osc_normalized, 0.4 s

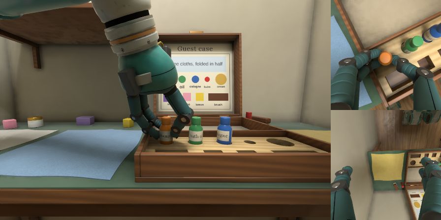R 283 -420 371, 0 0 -100, 0 100 0, 126, tips 0 -75 146, 12 74 147, -12 74 147. L 430 -1 52, 46 -25 -85, -50 -87 -2, 17, tips 0 17 145, 12 -17 146, -12 -16 146. Base. Head 0 7. Camera 181 0 119, 99 0 -12, 0 -100 0

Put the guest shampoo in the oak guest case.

[0.000, 0.000, 0.000, 0.000, 0.000, 0.000, -1.00, 0.000, 0.000, 0.000, 0.000, 0.000, 0.000, 0.000, 0.000, 0.000, 0.001, -0.001, 0.000, 0.000, 0.000, 0.000, 0.70, 0.000, 0.152, 0.068, 0.000, -0.124, 0.050, 0.000, -0.122, 0.049, 0.000, 0.000, 0.000, 0.000, 0.000]
